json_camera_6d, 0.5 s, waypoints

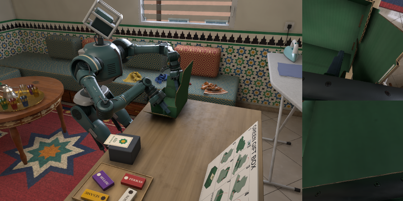R 100 60 1341, 65 76 5, 44 -43 79, 3. L 180 -85 1506, 21 91 35, 38 -41 83, 39. Base. Camera 725, -2 -88 -47
{"right": {"position": [0.100, 0.060, 1.341], "rotation": [-0.622, 0.494, 0.608, 0.436, -0.426, 0.793], "gripper": 0.003}, "left": {"position": [0.180, -0.085, 1.506], "rotation": [-0.901, 0.042, 0.432, 0.379, -0.411, 0.829], "gripper": 0.039}, "base": [0.000, 0.000, 0.000]}

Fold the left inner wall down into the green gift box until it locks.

{"right": {"position": [0.101, 0.061, 1.342], "rotation": [-0.624, 0.496, 0.604, 0.431, -0.426, 0.795], "gripper": 0.000}, "left": {"position": [0.181, -0.078, 1.510], "rotation": [-0.880, 0.102, 0.464, 0.389, -0.407, 0.826], "gripper": 0.046}, "base": [0.000, 0.000, 0.000]}
